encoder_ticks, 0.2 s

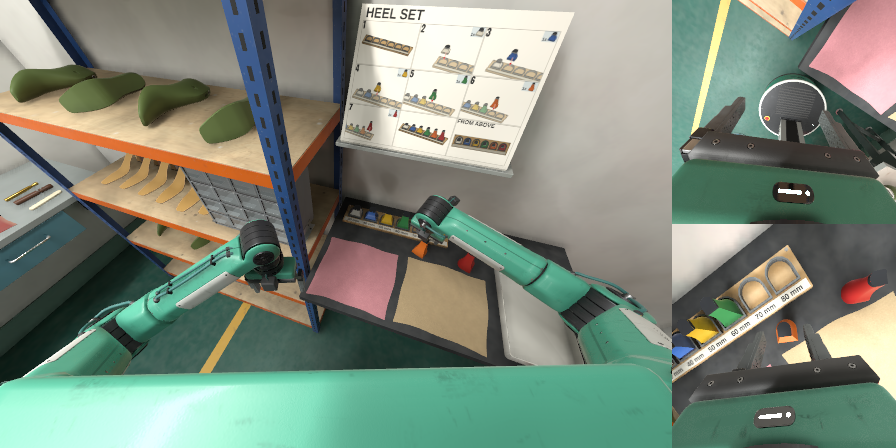R joints 39 45 -53 103 -148 93 88, 603 -334 103, 30 -29 -91, -70 -72 0, 56. L joints 31 33 -50 129 51 -115 69, 398 145 154, 0 0 -100, 0 -100 0, 110. Torso joints 743. Base. Camera 132 -2 730, 65 -1 -76, -2 -100 0
2493,2562,1444,3216,362,3105,3048,56,2405,2429,1478,3516,2626,737,2834,110,743,0,0,2048

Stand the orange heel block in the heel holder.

2487,2557,1440,3203,356,3094,3049,56,2405,2429,1477,3516,2626,736,2834,110,743,0,0,2048
